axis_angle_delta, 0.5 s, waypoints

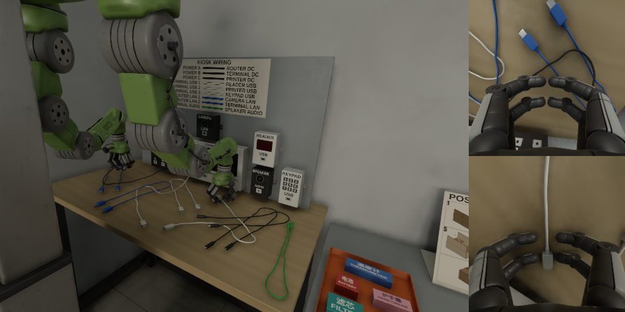R 558 -98 848, 3 5 -100, -84 54 0, 25, tips 18 -21 130, 18 20 130, -18 21 131, -18 -21 131. L 423 396 924, 4 1 -100, -17 99 0, 3, tips 19 9 130, 18 -9 131, -18 -9 131, -18 9 131. Base. Camera -247 -581 1336, 85 46 -28, 49 -87 6

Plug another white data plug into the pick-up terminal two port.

right position: -0.1 0.0 -0.2; rotation: 0.52 0.79 0.33 0.1; gripper: 1.2; thumb: 0.0 0.5 0.1; index: 0.0 -0.7 0.1; middle: 0.0 -0.9 0.0; ring: 0.0 0.9 0.0
left position: 0.0 0.0 0.0; gripper: 0.2; thumb: 0.0 0.0 0.0; index: 0.0 -0.1 0.0; middle: 0.0 0.0 0.1; ring: 0.0 0.0 0.0
